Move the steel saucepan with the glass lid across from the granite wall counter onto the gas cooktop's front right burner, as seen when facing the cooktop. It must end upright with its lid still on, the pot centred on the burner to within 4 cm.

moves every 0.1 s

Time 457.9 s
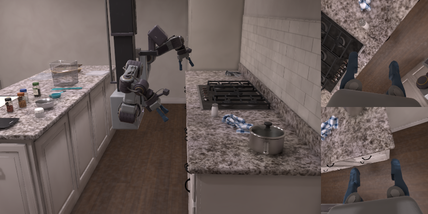C519 R507623573561579506496511401072e466574624 L546597736529594484408523470072e482576736

hold
B500499498
B501498491
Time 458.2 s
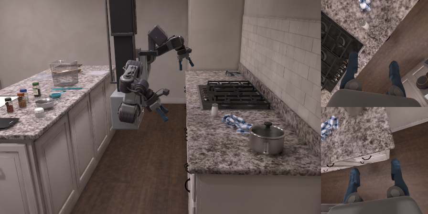C519 R507623573561579506496511401072e466574624 L546597736529594484407523470072e482576736

B503495482
B504492473
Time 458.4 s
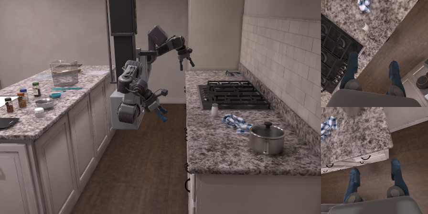C519 R506623571561579505495511401072e465574622 L547597734529594483407523471072e484576734

B505489464
B506487456
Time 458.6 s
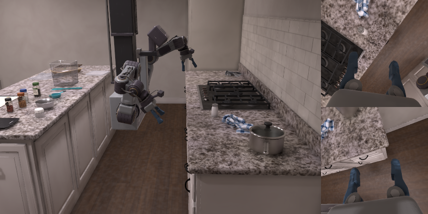C519 R500623566562579502489511401072e463574619 L551597725528594481406523477072e487576730

B507485448
B507483441
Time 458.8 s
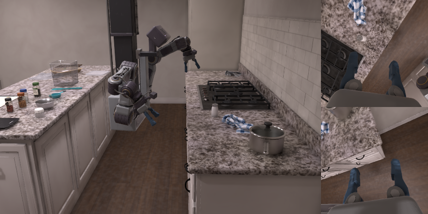C519 R495623561562579498484511402072e459574615 L554597718527594480404523482072e491576724

B508481434
B509480429
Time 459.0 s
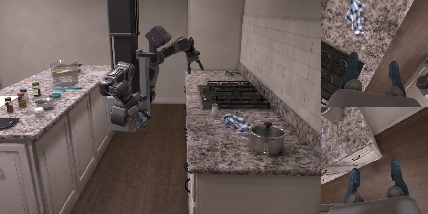C519 R482623552561579491473511404072e454574611 L558597701524594477403523493072e496576716

B510478424
B510477420
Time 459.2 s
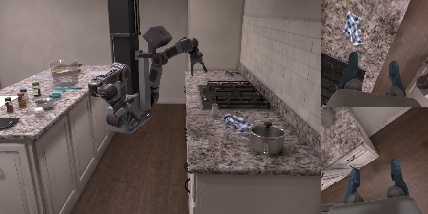C519 R473623546560579486465511407072e448574606 L561597688522594475403523501072e501576706

B510476417
B510475415
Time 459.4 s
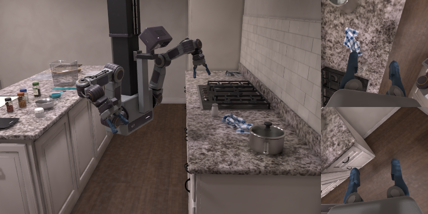C519 R454623538558579478452511413072e440574602 L562597665518594472404523515072e505576695

B510475414
B510475415
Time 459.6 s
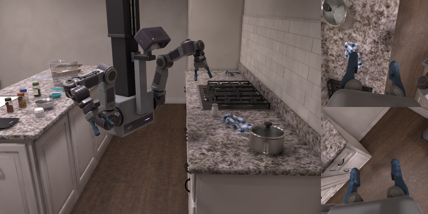C519 R437623533554579470441511420072e432574598 L561597646515594470407523527072e508576682

B510475416
B510476418
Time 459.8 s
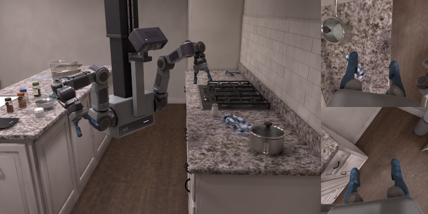C519 R425623531551579466434511426072e423574596 L558597632512594469409523536072e509576670

B510477421
B510479425
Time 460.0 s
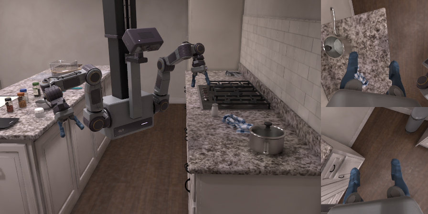C519 R408623530547579460426511434072e414574594 L553597614508594468414523546072e509576658

B509480430
B508481435
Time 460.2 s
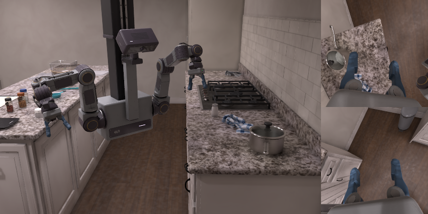C519 R390623531541579454418511444072e407574594 L545597595504594467421523557072e507576647

B507483442
B506486449
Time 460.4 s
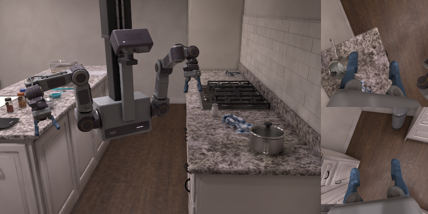C519 R378623533537579450413511452072e400574594 L538597583501594467426523564072e505576639

B506488458
B505490466
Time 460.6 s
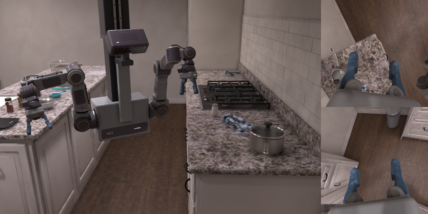C519 R370623535534579448410511458072e396574595 L532597575499594467431523568072e503576633

B504493475
B502495483
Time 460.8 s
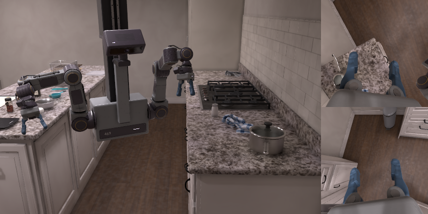C519 R364623536532579447408511461072e393574595 L528597570497594467434523571072e502576629

hold
hold
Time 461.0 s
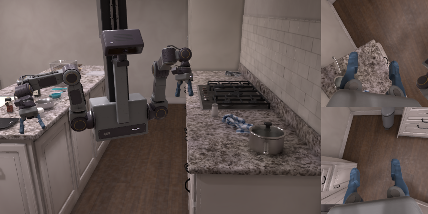C519 R362623537531579446408511463072e392574596 L527597569497594467435523572072e501576627

hold
hold
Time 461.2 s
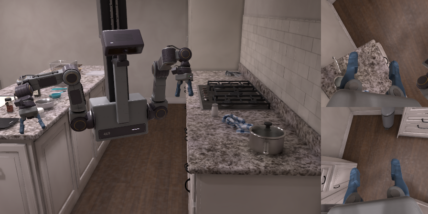C519 R363623537531579447408511462072e392574595 L527597569497594467434523572072e501576628

hold
hold
